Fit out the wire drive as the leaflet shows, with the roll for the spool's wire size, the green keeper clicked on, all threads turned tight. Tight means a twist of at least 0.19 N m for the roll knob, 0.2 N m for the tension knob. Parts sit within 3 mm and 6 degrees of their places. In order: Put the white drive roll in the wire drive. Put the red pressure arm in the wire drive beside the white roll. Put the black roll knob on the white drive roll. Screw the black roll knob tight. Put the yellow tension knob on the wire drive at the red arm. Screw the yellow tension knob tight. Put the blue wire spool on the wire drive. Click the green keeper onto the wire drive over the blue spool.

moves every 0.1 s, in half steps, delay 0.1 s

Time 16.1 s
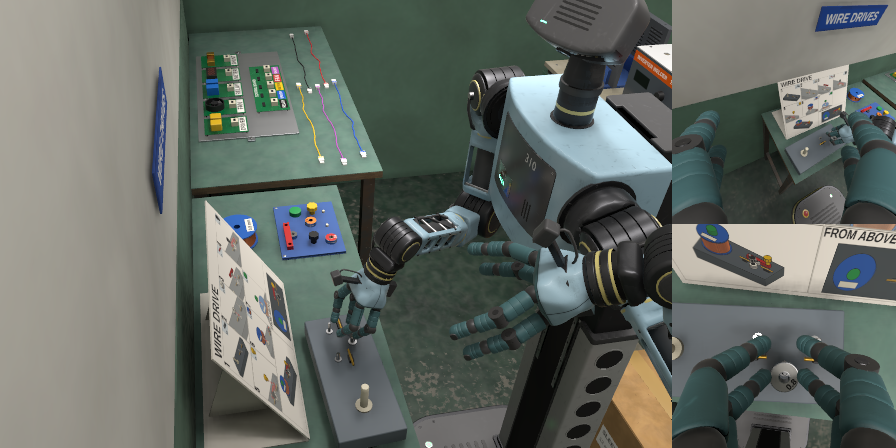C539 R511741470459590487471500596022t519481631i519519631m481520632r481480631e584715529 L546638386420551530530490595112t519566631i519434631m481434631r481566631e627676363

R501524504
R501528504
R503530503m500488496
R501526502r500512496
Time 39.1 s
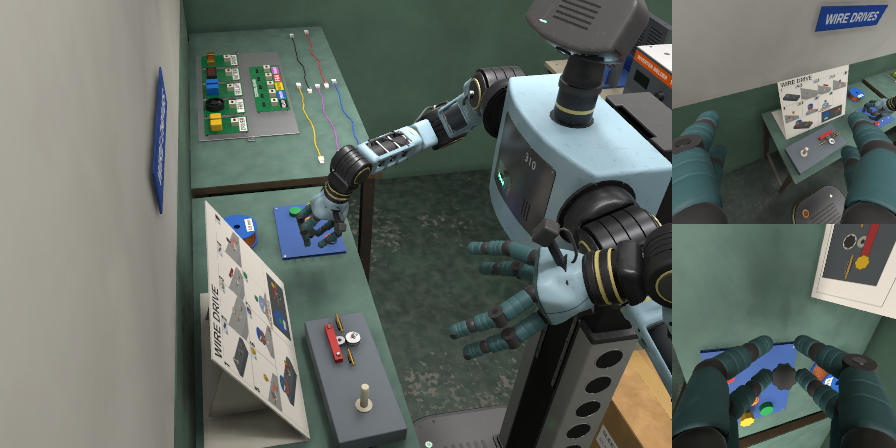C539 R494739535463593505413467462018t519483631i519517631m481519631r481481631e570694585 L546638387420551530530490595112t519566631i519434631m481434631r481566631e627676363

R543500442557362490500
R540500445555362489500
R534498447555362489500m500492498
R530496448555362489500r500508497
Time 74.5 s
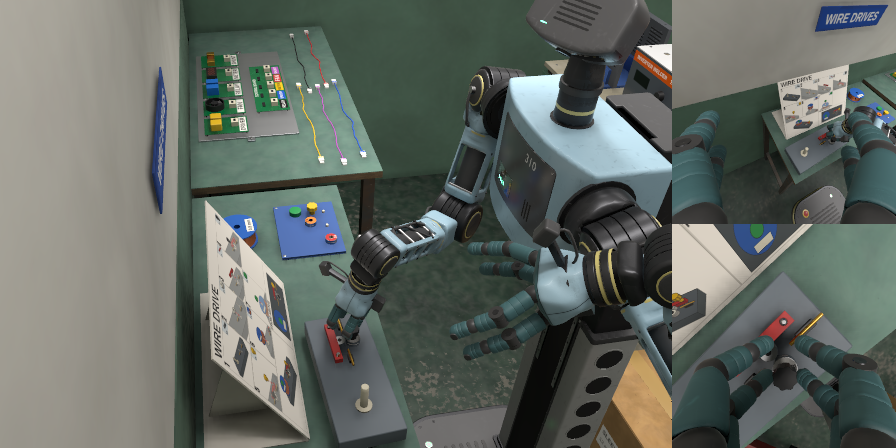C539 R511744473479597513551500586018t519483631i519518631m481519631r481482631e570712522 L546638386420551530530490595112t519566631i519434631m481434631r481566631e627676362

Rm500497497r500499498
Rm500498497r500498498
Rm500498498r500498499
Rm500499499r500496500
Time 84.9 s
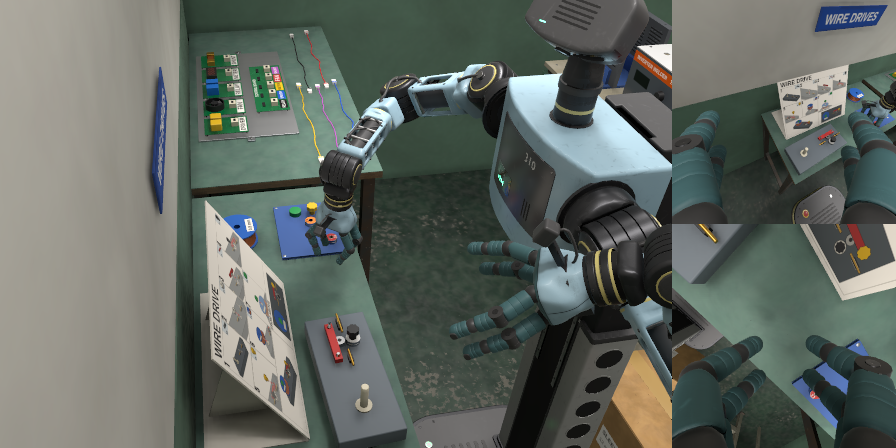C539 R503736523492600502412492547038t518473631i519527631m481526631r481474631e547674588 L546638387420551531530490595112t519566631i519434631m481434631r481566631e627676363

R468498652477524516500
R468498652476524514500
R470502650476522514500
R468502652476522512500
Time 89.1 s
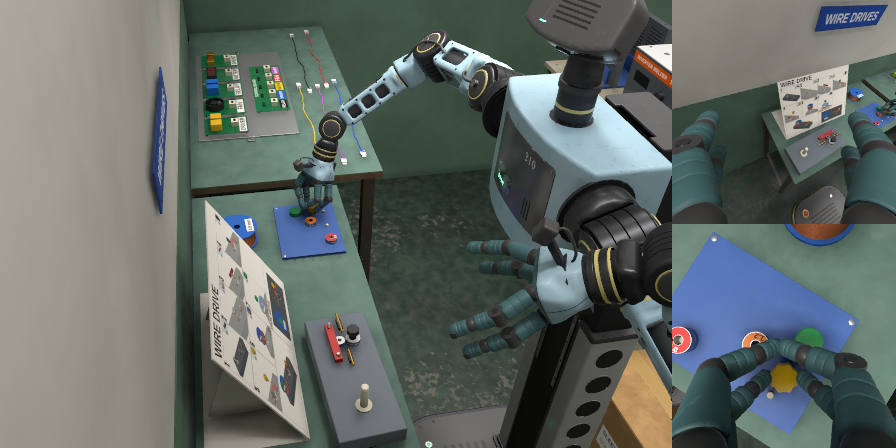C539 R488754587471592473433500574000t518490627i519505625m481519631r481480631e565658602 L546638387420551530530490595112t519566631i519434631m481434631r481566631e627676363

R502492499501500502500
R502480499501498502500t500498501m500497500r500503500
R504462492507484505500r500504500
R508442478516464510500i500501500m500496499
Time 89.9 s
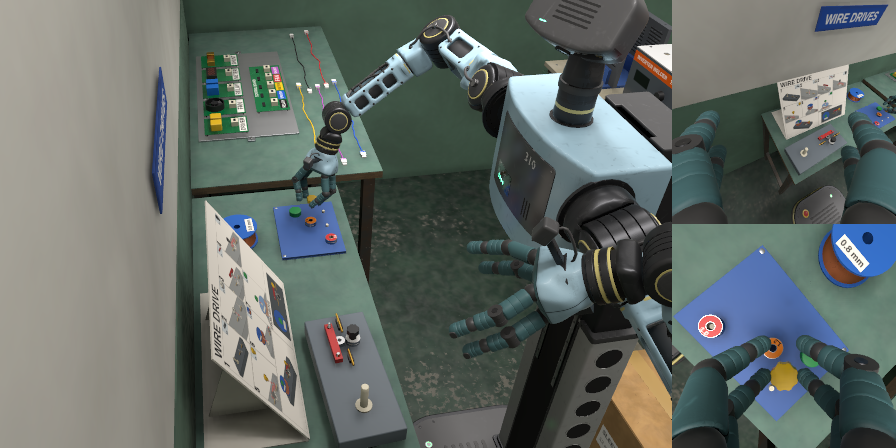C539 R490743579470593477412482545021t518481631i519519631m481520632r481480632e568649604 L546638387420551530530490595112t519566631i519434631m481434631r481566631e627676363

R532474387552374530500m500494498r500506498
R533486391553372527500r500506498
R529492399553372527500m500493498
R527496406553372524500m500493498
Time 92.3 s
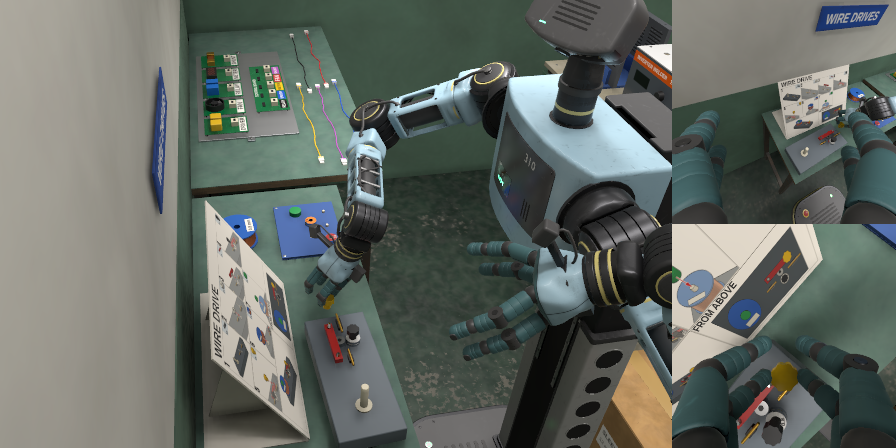C539 R499736487463592513555510583020t518482631i519518631m481520632r481481631e527678558 L546638386420551530529490595112t519566631i519434631m481434631r481566631e627676363

R504508453517462496500
R504506476509480498500m500487496r500512496
hold
hold
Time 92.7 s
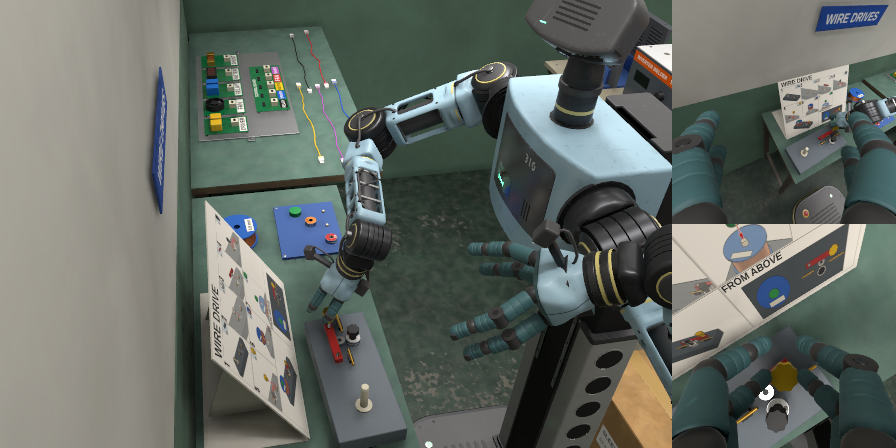C539 R499738479463592515536500593020t518482631i519518631m481520631r481481631e524677547 L546638386420551530530490595112t519566631i519434631m481434631r481566631e627676363

Rr500513496
Rm500486496
Rm500486495
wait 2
R501500504m500486495r500514496
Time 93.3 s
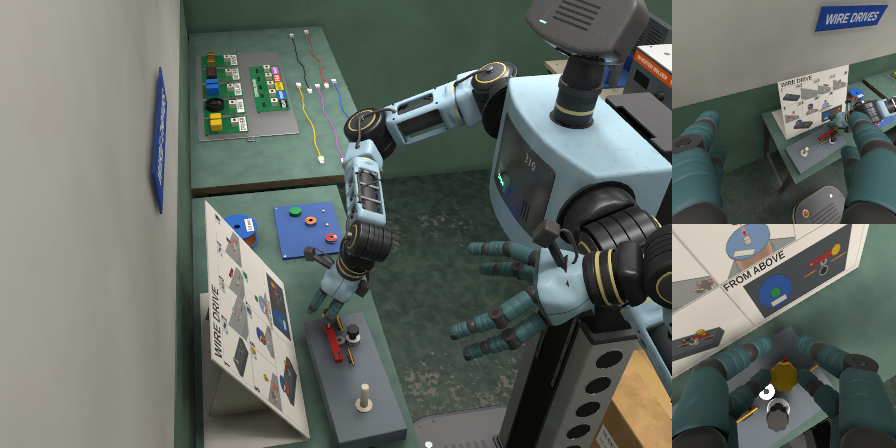C539 R499738479463592514536500593020t518482631i519518631m481519631r481480631e524677547 L546638386420551530530490595112t519566631i519434631m481434631r481566631e627676363

hold
hold
Rr500515495
Rm500485495
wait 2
R503502503
R501506502r500516494
R501514502
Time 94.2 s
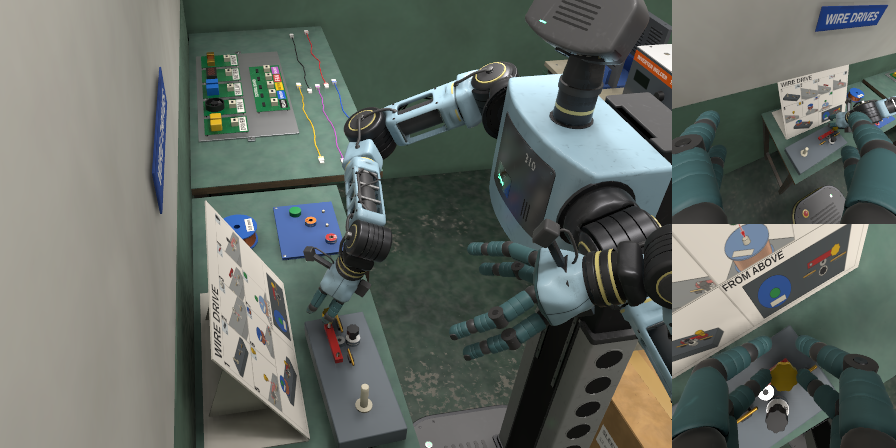C539 R499738479463592514536500593020t518482631i519518631m481519631r481480632e524678547 L546638386420551530530490595112t519566631i519434631m481434631r481566631e627676363

R501518502m500484494
R501518502r500516494
R503514503
R503510503r500517494
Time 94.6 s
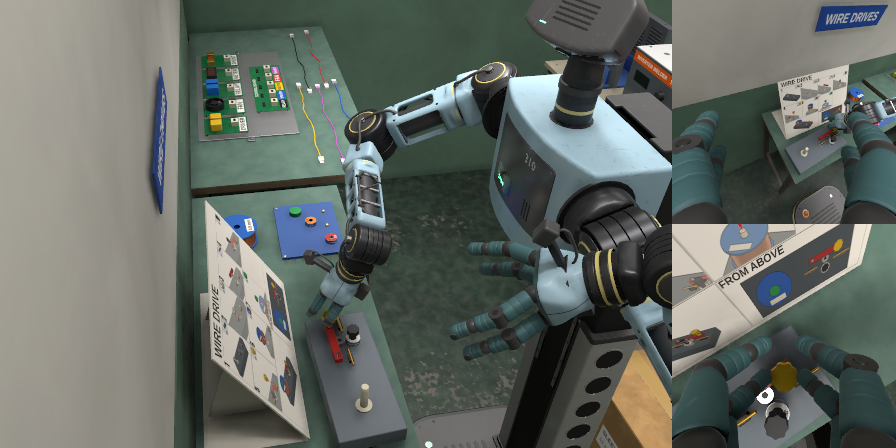C539 R499740479462592514536500593020t518482631i519518631m481519631r481481631e525678547 L546638386420551530530490595112t519566631i519434631m481434631r481566631e627676363

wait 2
Rm500483494
Rr500517493
hold
R503500503500504500500
R502500506500528500500r500518493
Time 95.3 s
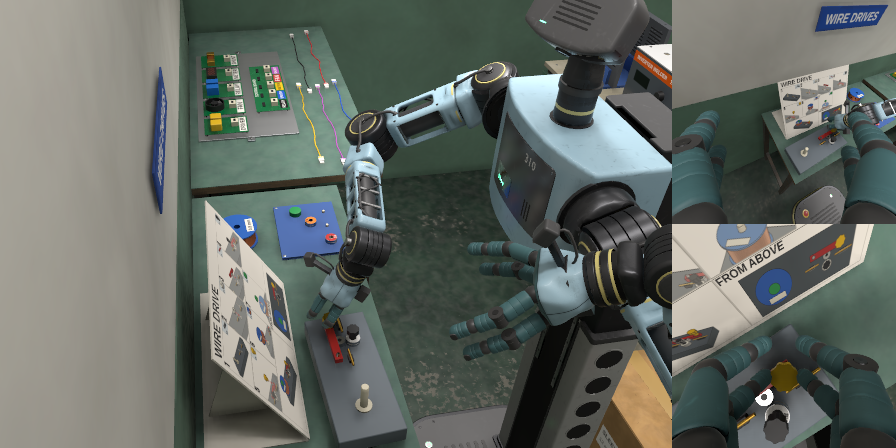C539 R499742479463592514536500593020t518482631i519518631m481519631r481481631e525679547 L546638386420551530530490595112t519566631i519434631m481434631r481566631e627676363

R503500507500558500500
R508500509500596500500m500482493
R509500511500626500500
R513500510500644500500e511522434
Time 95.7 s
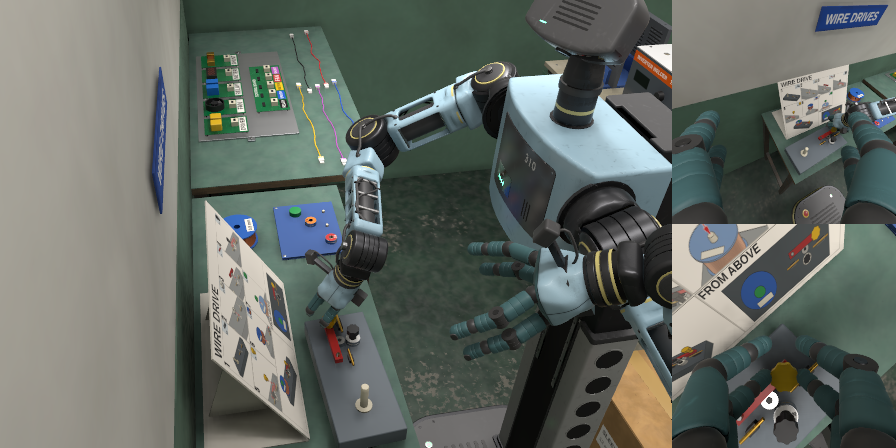C539 R499742480468592523559500581020t518482631i519518631m481519631r481481631e525681543 L546638386420551530530490595112t519566631i519434631m481434631r481566631e627676363

R515500509500650500500e498494440
R517500505501654502500e494486451
R517500502501654502500r500519493e500494464
R517500499501656502500m500481493
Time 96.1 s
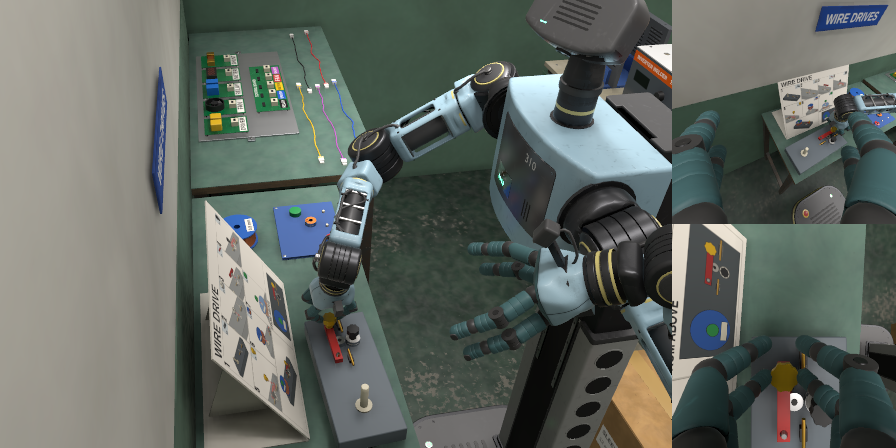C539 R502742481495592539599500514020t518482631i519518631m481519631r481481631e526682533 L546638386420551530530490595112t519566631i519434631m481434631r481566631e627676363

R515500496500656500500
R512500493500656500500
R511500491500656500500
R508500488500656500500
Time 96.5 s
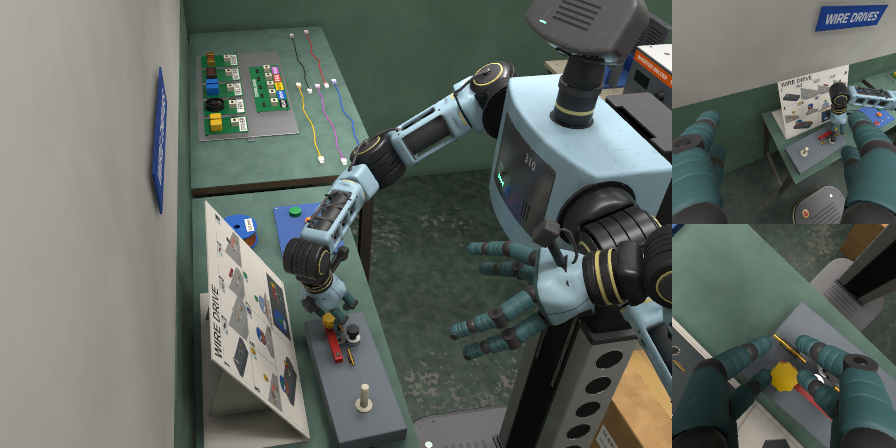C539 R505742480526592529575500434020t518482631i519518631m481519631r481481631e528685531 L546638387420551530530490595112t519566631i519434631m481434631r481566631e627676363

R506500488500654500500
R501500489500654500500m500481492r500520493
R498500488500656500500e545548566
R496500488500656500500e554548570
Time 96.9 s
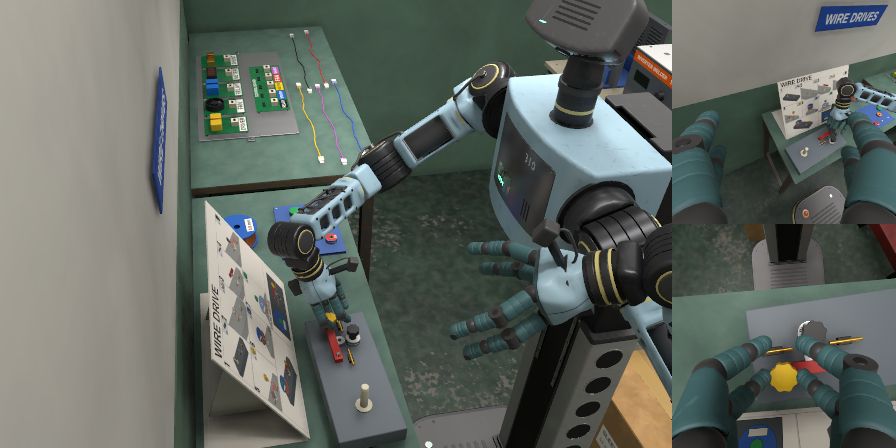C539 R506742478539592500499500400020t518482631i519518631m481519631r481481631e532691538 L546638387420551530530490595112t519566631i519434631m481434631r481566631e627676363

R492500491497656500500e564550567
R491500492497656500500m500481492r500521493
R489498496497656500500
R487498497498656501500m500480492
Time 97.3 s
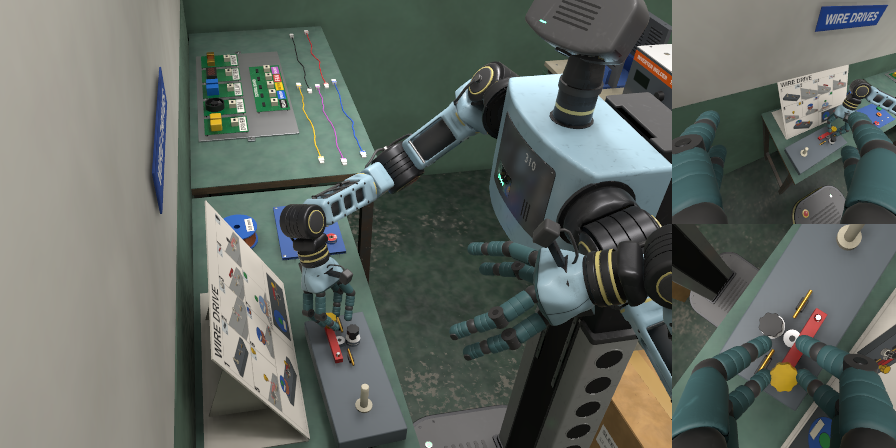C539 R505742475526592470424500435020t518482631i519518631m481519631r481481631e541699548 L546638386420551531530490595112t519566631i519434631m481434631r481566631e627676363

R487498500498656501500r500521492
R487498503497656503500
R487498506497656503500
R489498509498656504500
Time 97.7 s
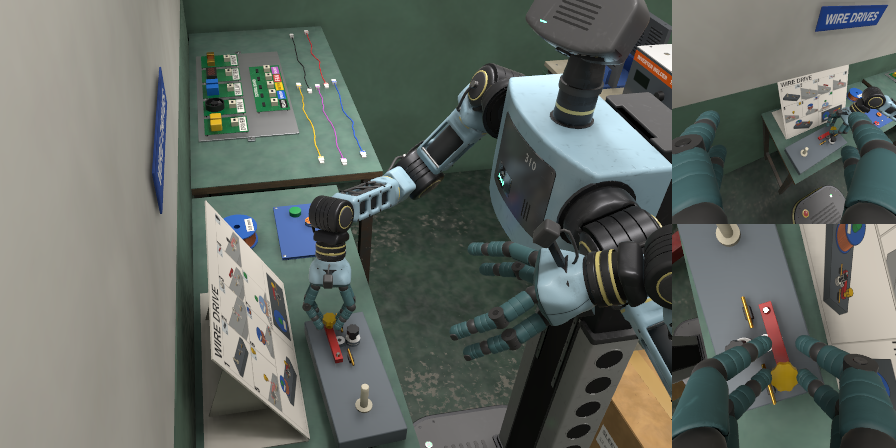C539 R502742474495592462401501516020t518482631i519518631m481519631r481481632e554706552 L546638386420551531530490595112t519566631i519434631m481434631r481566631e627676363

R492498512498656504500m500479492
R493496513498656504500
R495496517500654503500r500521491
R498496514501644504500e535510400
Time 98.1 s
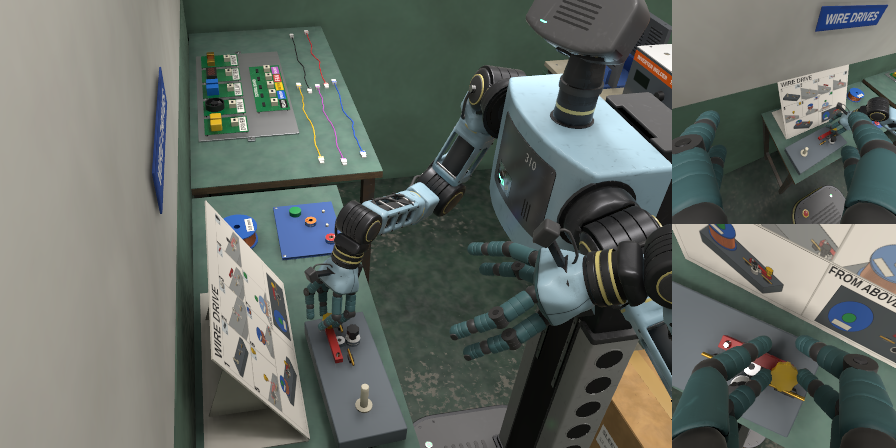C539 R499742476468592479447501585020t518482631i519518631m481519631r481481632e565712543 L546638386420551530530490595112t519566631i519434631m481434631r481566631e627676363

R500496513503624503500
R502496509503584503500m500478492r500522491
R502496506501546504500
Rm500478491
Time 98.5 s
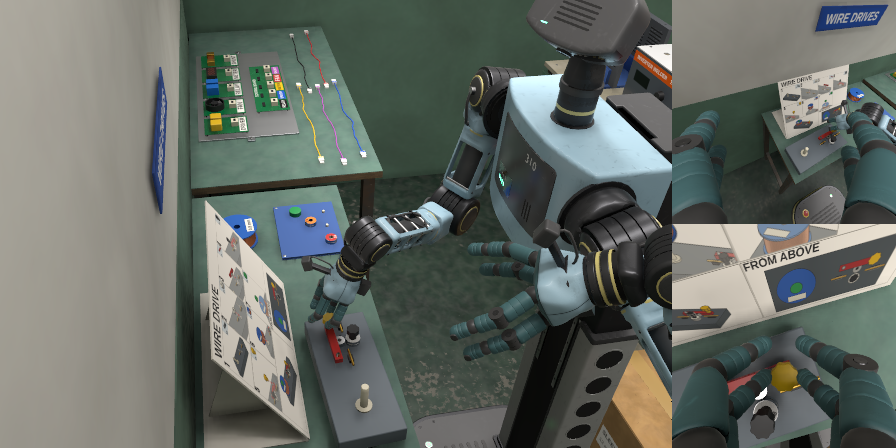C539 R499742478462592505514500599020t518482631i519518631m481519631r481481631e570714529 L546638386420551530530490595112t519566631i519434631m481434631r481566631e627676362

hold
R501498502500502500500
Rm500477491
hold
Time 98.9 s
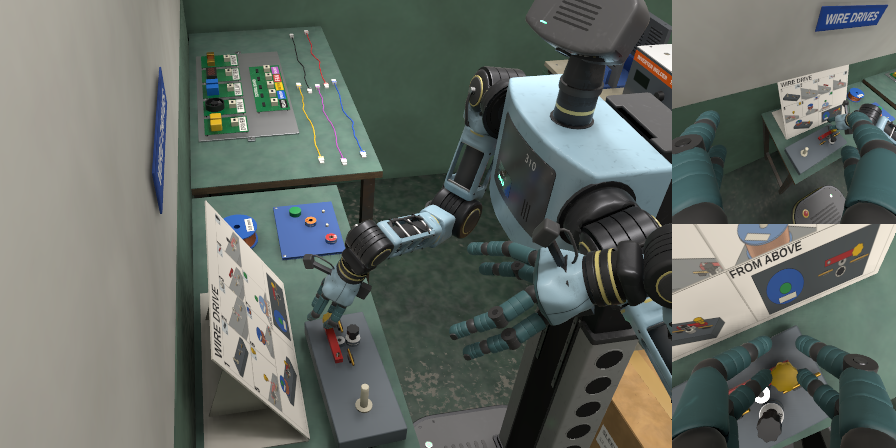C539 R499742479461592509523500597020t518482631i519518631m481519632r481481631e571713527 L546638387420551530530490595112t519566631i519434631m481434631r481566631e627676362

Rt500494500i500506500m500483492r500517492
Rt500488500i500512500m500490494r500509494
Rm500492494r500506494
Rm500494495r500504495
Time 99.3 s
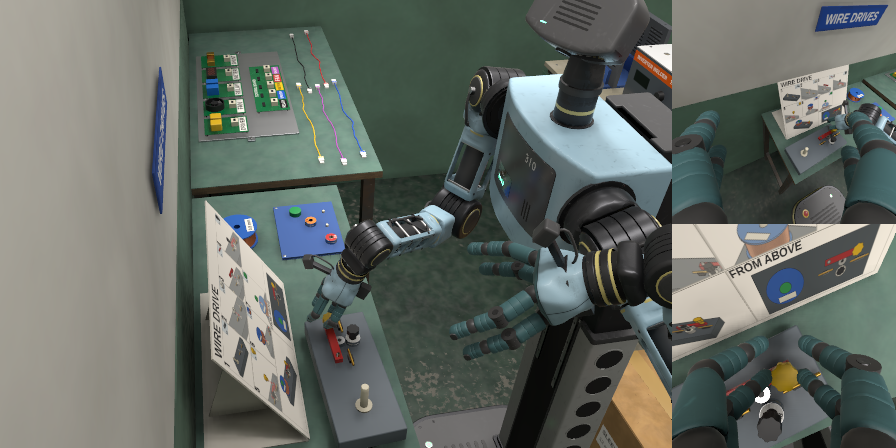C539 R499742479461592509523500597030t518476631i519523631m481520631r481481631e570713527 L546638386420551530530490595112t519566631i519434631m481434631r481566631e627676363

Rm500496496r500503497
Rm500498498r500501499
Ri500501500m500499499r500499500
Rm500501500r500497501
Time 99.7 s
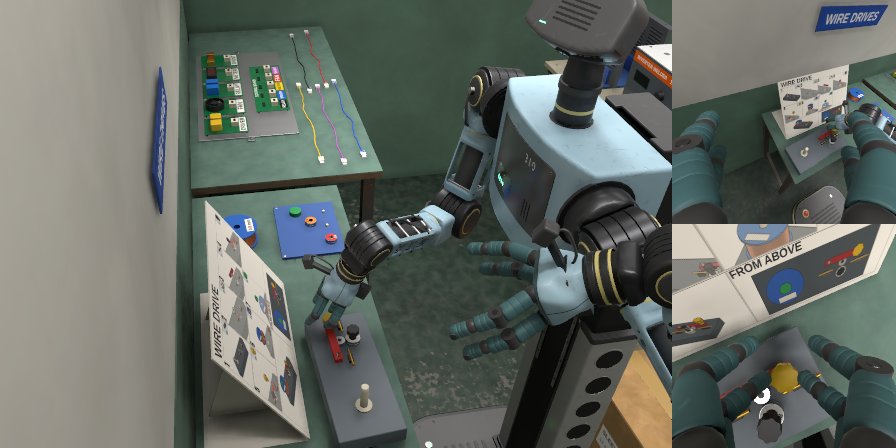C539 R499742479461592509523500597044t518470631i519530631m481521628r481480628e570713527 L546638386420551530530490595112t519566631i519434631m481434631r481566631e627676363

R503498503m500502500r500496501
Rm500504501r500493502
Rm500506502r500492502
Rm500507502
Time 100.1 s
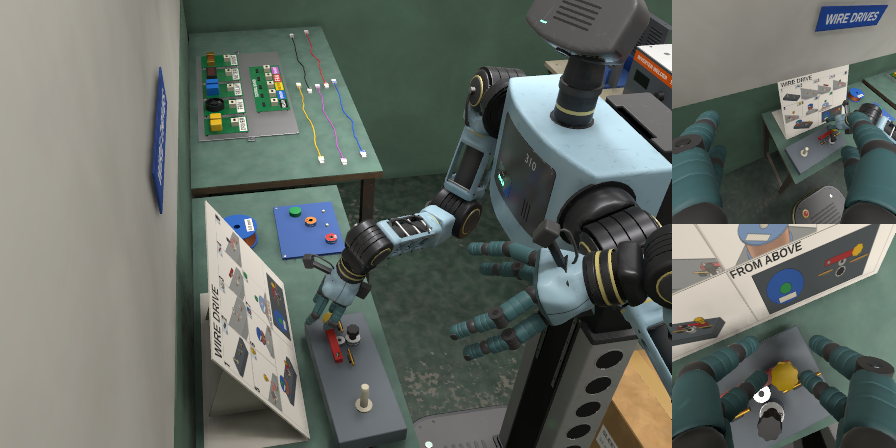C539 R499742479461592509523500597044t518470631i519530631m481524629r481475629e570713527 L546638386420551530530490595112t519566631i519434631m481434631r481566631e627676363

Rm500506502r500496501
hold
hold
R502500499500472500500t500502500i500498500m500498500r500501500
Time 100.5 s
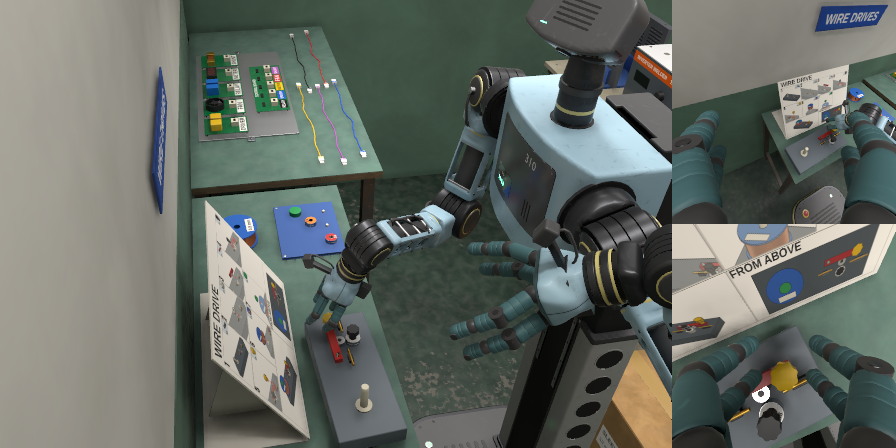C539 R499742479461592509523500597044t518470631i519530631m481530631r481470631e570713527 L546638386420551530530490595112t519566631i519434631m481434631r481566631e627676363

R499500496500442500500m500498500
R502500493500406500500e482500571
R504500492500378497500t500502500i500498500m500498500r500502500
R505500491500362497500
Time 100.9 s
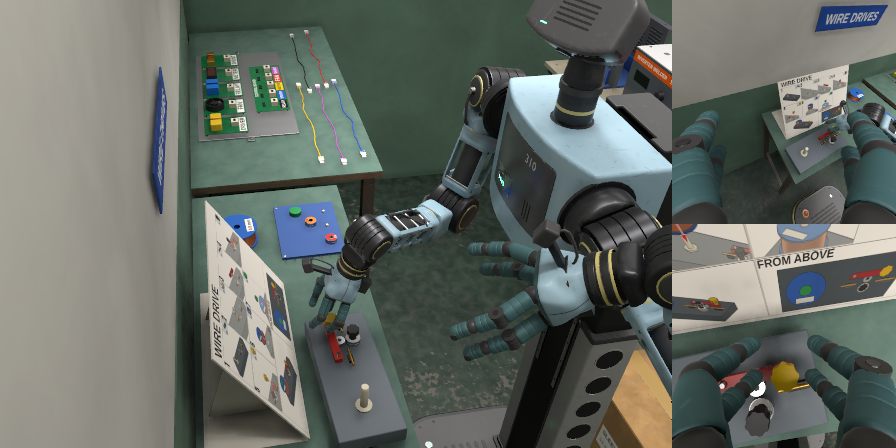C539 R499742477461592496490500599041t518471631i519529631m481528631r481471631e570714532 L546638386420551531530490595112t519566631i519434631m481434631r481566631e627676363

R508498491500354497500i500498500m500498500
R511498491500352497500i500499500m500499500r500501500
R512498493500350497500
R513498494500350497500
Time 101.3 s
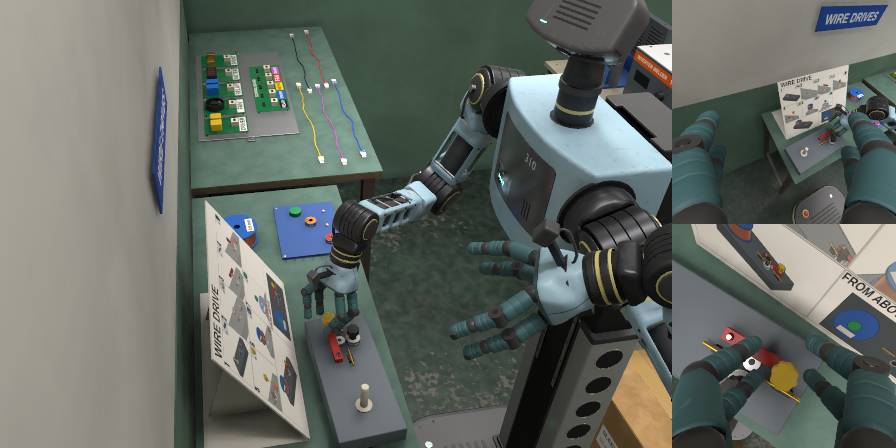C539 R500742475476593471422499562038t518473631i519527631m481527631r481472631e563711546 L546638387420551530530490595112t519566631i519434631m481434631r481566631e627676363

R514498499499350498500
R515498503499350498500
R515498506500350500500
R515496509502350499500
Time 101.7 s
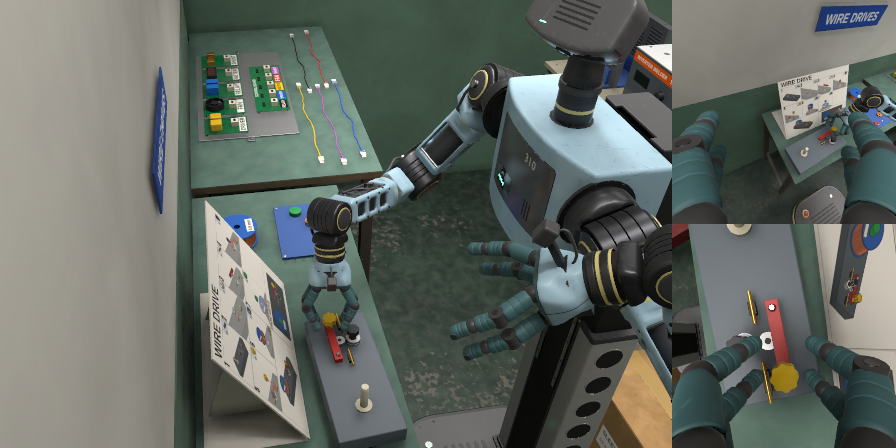C539 R503742474505593464401499485038t518473631i519527631m481527631r481472631e551705551 L546638386420551530530490595112t519566631i519434631m481434631r481566631e627676363

R513496510502350499500
R511496514500350497500
R510498515500350497500
R507498518499352498500
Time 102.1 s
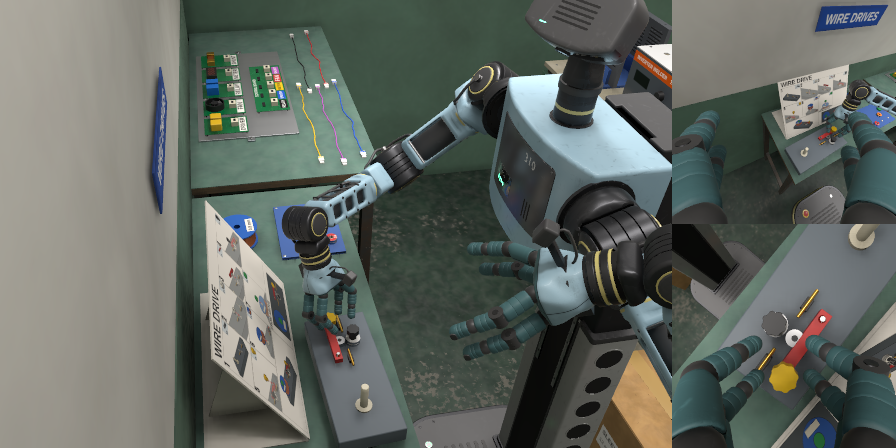C539 R506742475529594480444500417038t518473631i519527631m481527631r481472631e539698546 L546638386420551530530490595112t519566631i519434631m481434631r481566631e627676363

R504496517500352500500
R501496517500350500500e450440453
R497498518502350499500e450434460
R494498518502350499500e455436467
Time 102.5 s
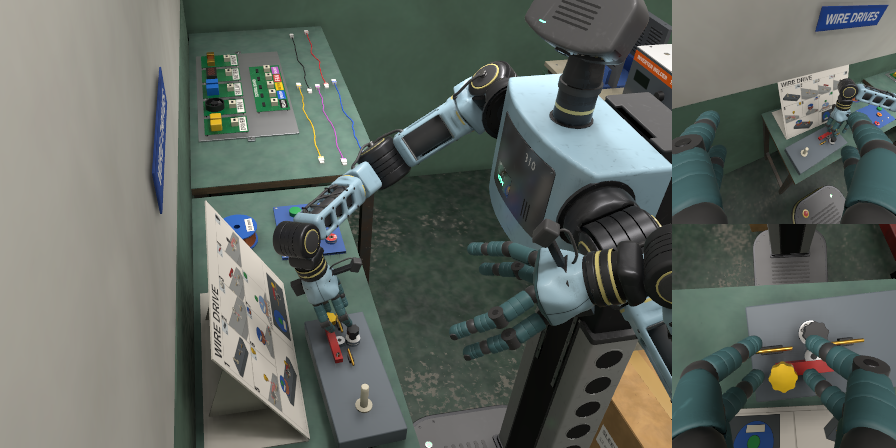C539 R507742478534594508524500403038t518473631i519527631m481527631r481472631e531690538 L546638386420551530530490595112t519566631i519434631m481434631r481566631e627676363

R491498518502352499500e467448472
R488498514502352499500
R488498510502352499500
R486498508502352499500
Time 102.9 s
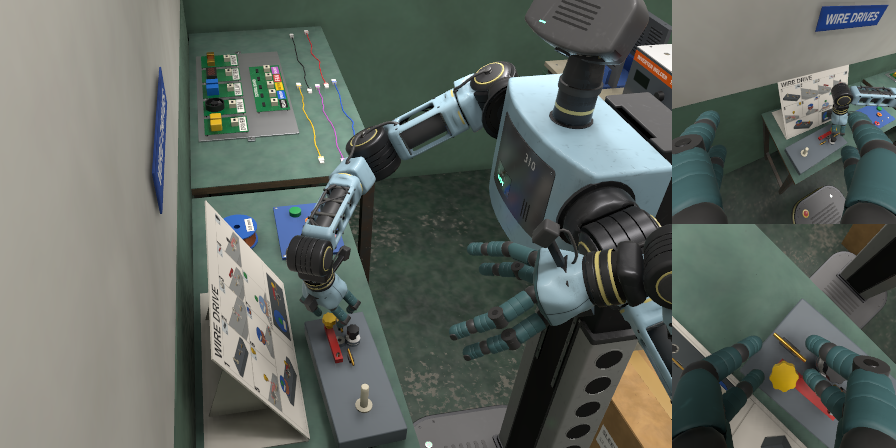C539 R505742481521593529582500443038t518473631i519527631m481527631r481472631e525681534 L546638386420551530530490595112t519566631i519434631m481434631r481566631e627676363

R487500506501354502500
R488500502500364500500
R492500499500382500500
R494498499502420499500
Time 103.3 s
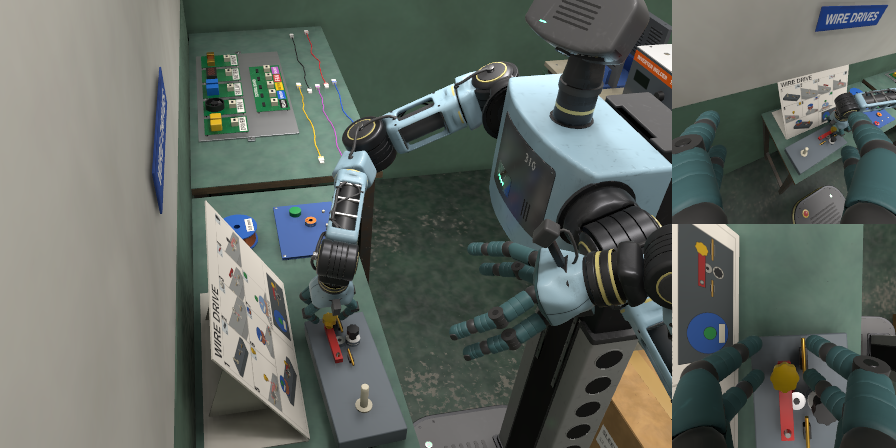C539 R501742481490593534596500528038t518473631i519527631m481527631r481472631e523677536 L546638386420551530530490595112t519566631i519434631m481434631r481566631e627676363

hold
hold
hold
hold
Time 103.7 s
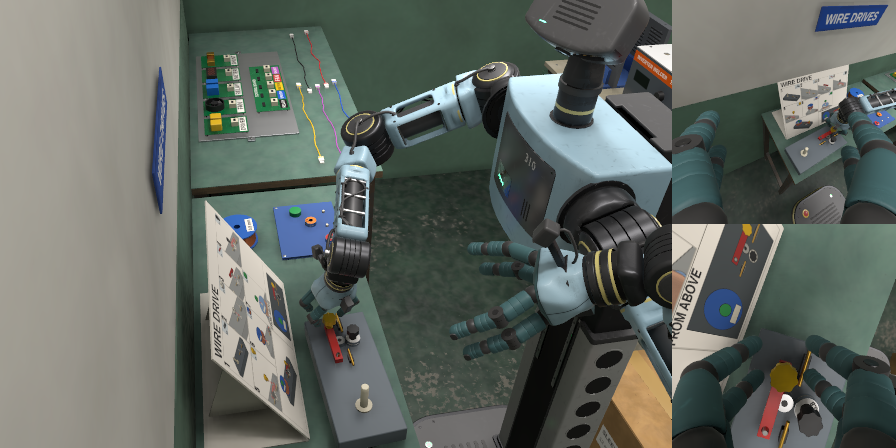C539 R500742481481593531586500552038t518473631i519527631m481527631r481472631e522675538 L546638386420551530530490595112t519566631i519434631m481434631r481566631e627676363

hold
Rt500506500i500495500m500495500r500505500
hold
Rt500506500i500495500m500495500
Rt500505500i500495500m500495500r500504500
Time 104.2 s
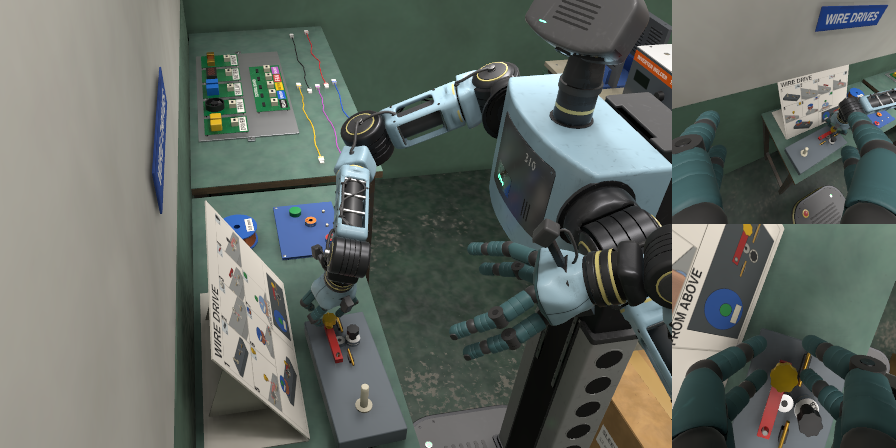C539 R500742481481593531586500552029t518478631i519524631m481523631r481476631e522675538 L546638386420551530530490595112t519566631i519434631m481434631r481566631e627676363

Ri500495500m500496500r500504500
Rr500504500
Rt500506498i500491497m500490497r500509498
Rt500500499i500499500m500497500r500503500
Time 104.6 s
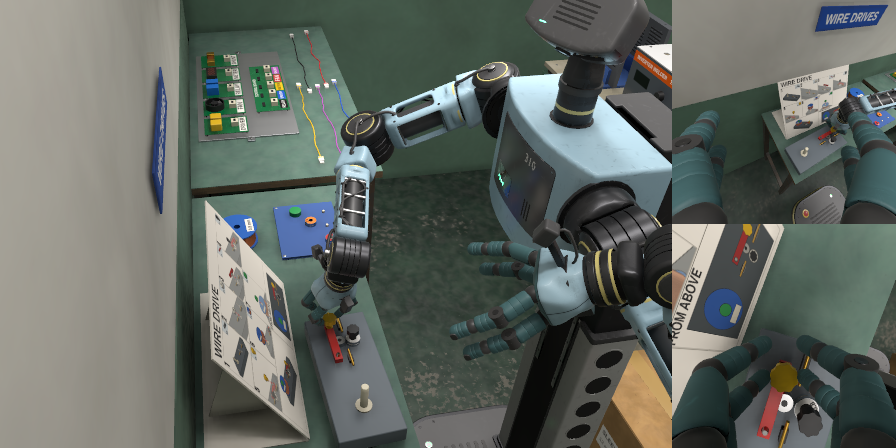C539 R500742481482593531586500552020t518482631i519519631m481521631r481479631e522675538 L546638386420551530530490595112t519566631i519434631m481434631r481566631e627676363

Rt500499500r500503500
Ri500503501m500497500r500504500
R503500503498504501500
R504500505498528501500m500496499
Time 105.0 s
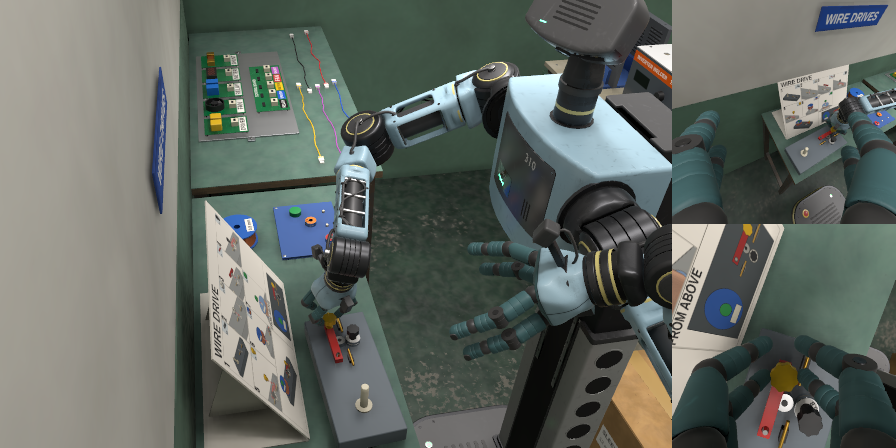C539 R500742481482593531586500552019t518482631i519517631m481520632r481479632e522675538 L546638386420551530530490595112t519566631i519434631m481434631r481566631e627676363

R507500505500558500500r500505499
R511500504500596500500m500495499
R515500503500624500500m500495498r500506499e510522471
R517500502500642500500m500494498e512524477
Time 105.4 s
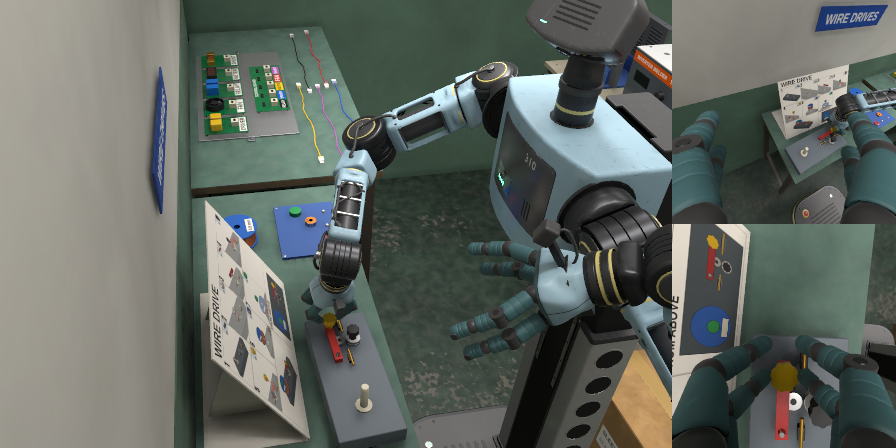C539 R502742481493593535598500520020t518482631i519518631m481521632r481480632e523676536 L546638386420551530530490595112t519566631i519434631m481434631r481566631e627676363

R517500499500650500500e513524487
R517500496500652500500m500493498r500506498
R515500493500654500500
R512500490500654500500m500492498r500507498
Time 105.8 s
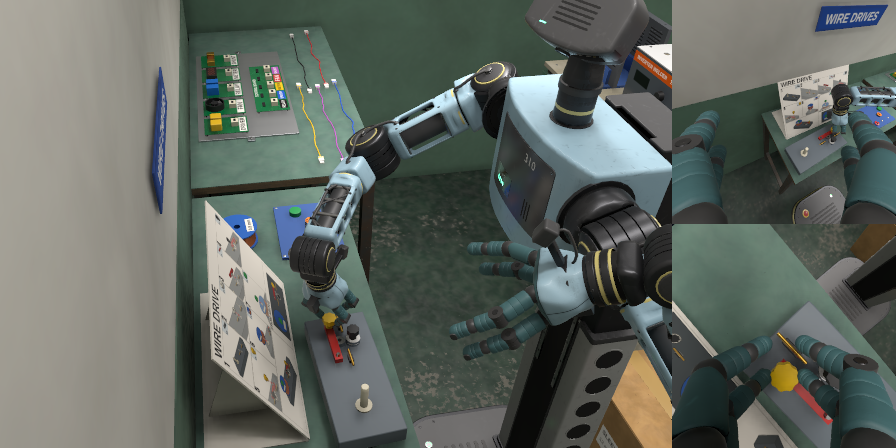C539 R505742481521593529581500442020t518482631i519518631m481520632r481480632e525680534 L546638386420551530530490595112t519566631i519434631m481434631r481566631e627676363

R508500488500654500500
R507500487500654500500
R503500487500654500500r500508497
R500500487499654498500m500492497e536538564
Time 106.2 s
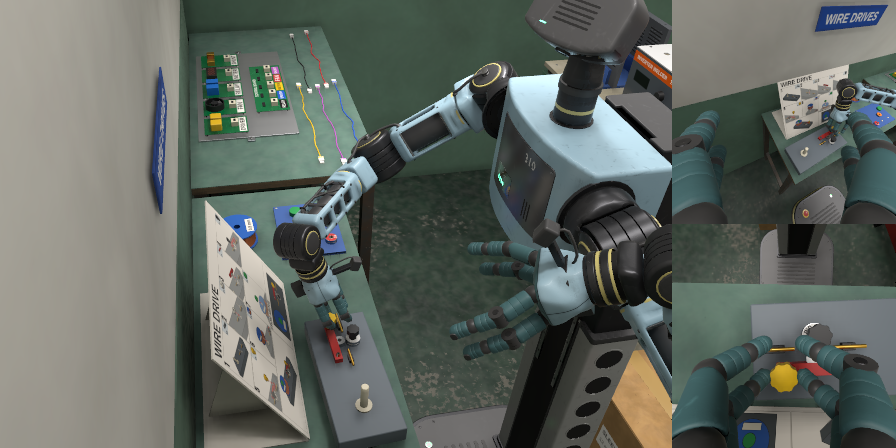C539 R507742478535594503510500400020t518482631i519518631m481520631r481480632e528686539 L546638386420551530530490595112t519566631i519434631m481434631r481566631e627676363

R497500487499654498500r500509497e541538567
R493500488497654500500m500491497
R490500490497654500500
R488500494497654500500r500509497
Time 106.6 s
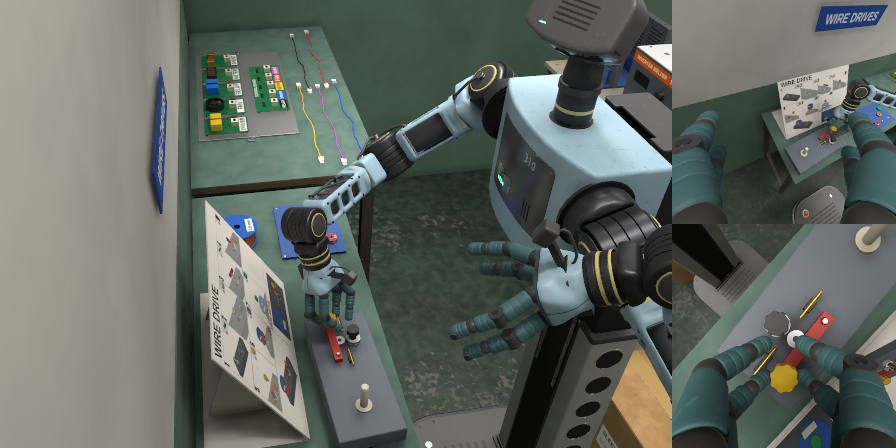C539 R505742475526594476432500427020t518482631i519518631m481520631r481480631e535692549 L546638386420551531530490595112t519566631i519434631m481434631r481566631e627676363

R487500497497654500500r500510497
R487500500497654500500m500490497
R486498501498654501500
R487498506498654501500r500510497
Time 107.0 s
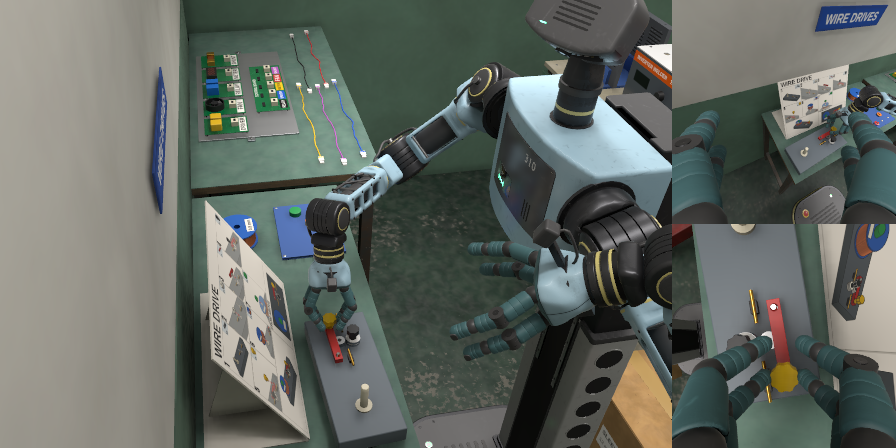C539 R502742474499594465400500503020t518482631i519518631m481520631r481480631e544699557 L546638386420551531530490595112t519566631i519434631m481434631r481566631e627676363

R486498508498656501500m500489497
R489498512497656503500r500511497
R491498515500656503500
R495498517500656503500m500489497e539534417
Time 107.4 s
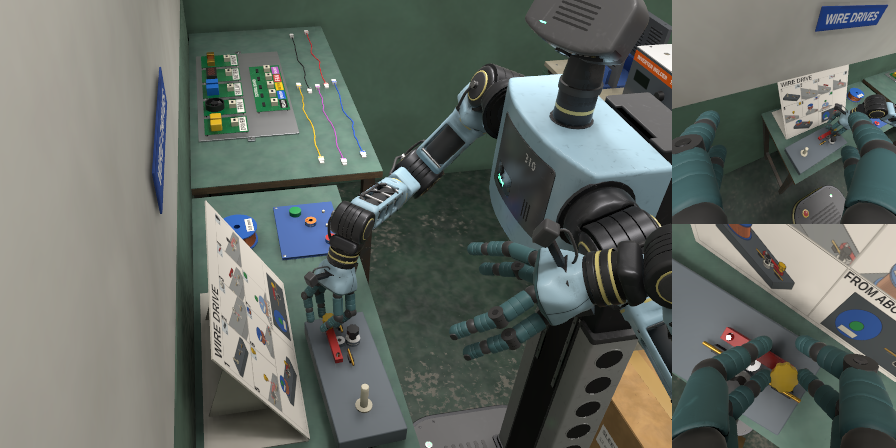C539 R499743475473594477436501577020t518482631i519518631m481520631r481480631e552705553 L546638386420551530530490595112t519566631i519434631m481434631r481566631e627676362

R498498517500654503500m500488497e532524405
R501498514500642503500r500512497e540520393
R503498513501622502500e552518383
R505498509501584502500e546512407
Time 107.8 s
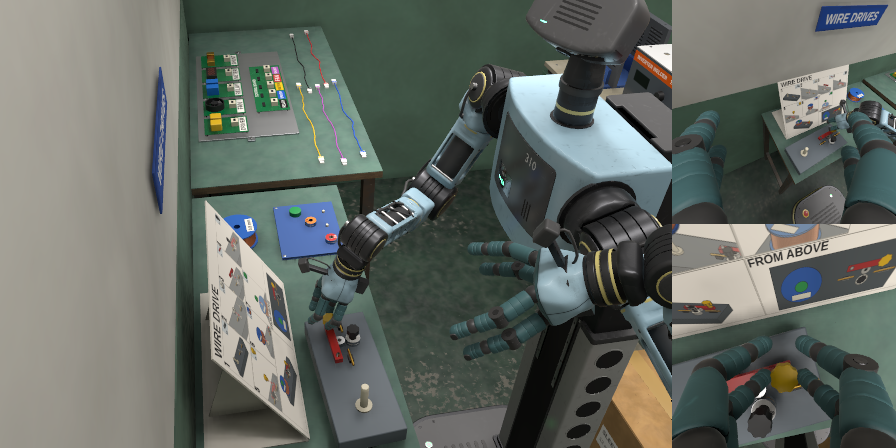C539 R498743478465593504513501599020t518482631i519518631m481520632r481480631e559710540 L546638386420551530530490595112t519566631i519434631m481434631r481566631e627676363

Rm500487496r500512496e528506442
hold
Rr500513496
Rm500486495
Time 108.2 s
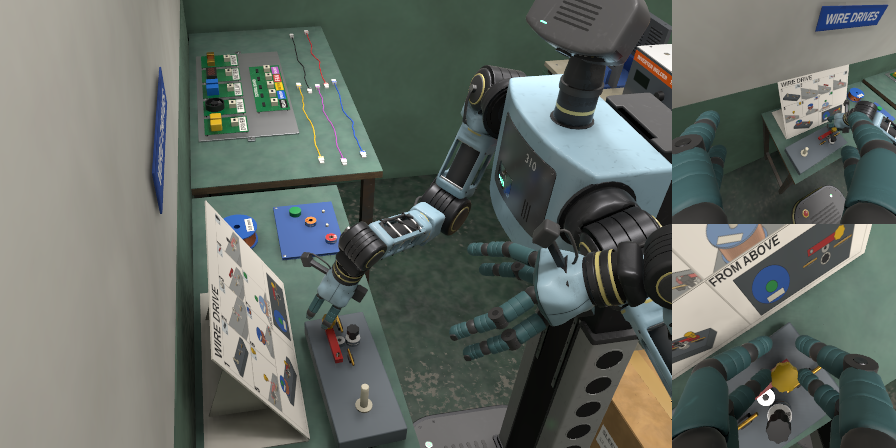C539 R499742479467593514539501592020t518482631i519518631m481520632r481481632e564712528 L546638386420551530530490595112t519566631i519434631m481434631r481566631e627676362

hold
Rt500494500i500506500m500492496r500507496
Rt500491500i500509500m500496496r500503497
Rm500497496r500501497
Rm500498497r500500498
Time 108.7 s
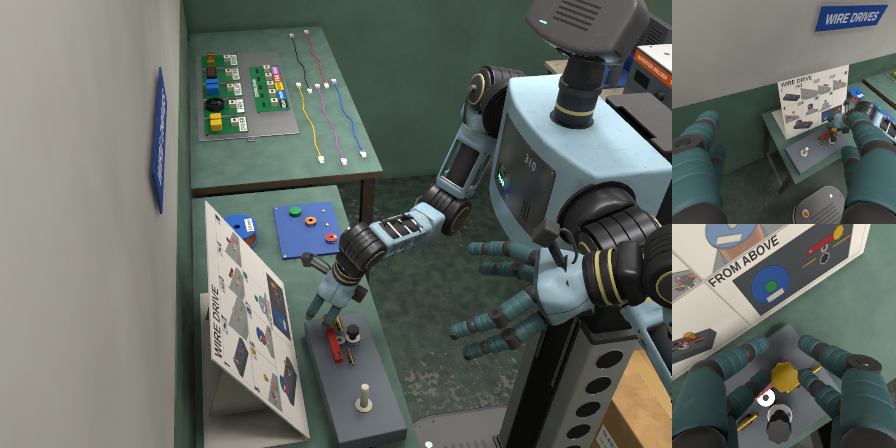C539 R499743479467593514540500592029t518477631i519522631m481521631r481480631e565712528 L546638386420551530530490595112t519566631i519434631m481434631r481566631e627676362

Rm500499498r500499498
Rm500500499r500498499
Rr500497500
Rm500501501r500495502
R501498502500496500500m500502501r500495502
